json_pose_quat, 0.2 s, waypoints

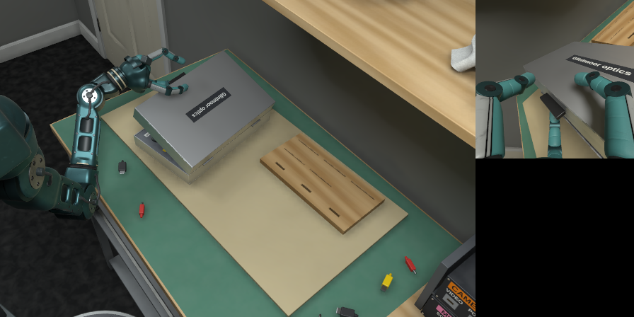R 634 93 1042, 78 -53 -33, -51 -22 -83, 68, tips 0 -42 153, 36 21 153, -38 22 153. Base. Camera -150 -642 1900, 55 37 -75, 58 -82 1
{"arm": {"position": [0.634, 0.093, 1.042], "rotation": [0.139, -0.543, 0.611, -0.560], "gripper": 0.068, "thumb": [0.000, -0.042, 0.153], "index": [0.036, 0.021, 0.153], "middle": [-0.038, 0.022, 0.153]}, "base": [0.000, 0.000, 0.000]}

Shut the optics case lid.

{"arm": {"position": [0.637, 0.110, 1.013], "rotation": [0.089, -0.558, 0.567, -0.599], "middle": [-0.037, 0.021, 0.153]}}
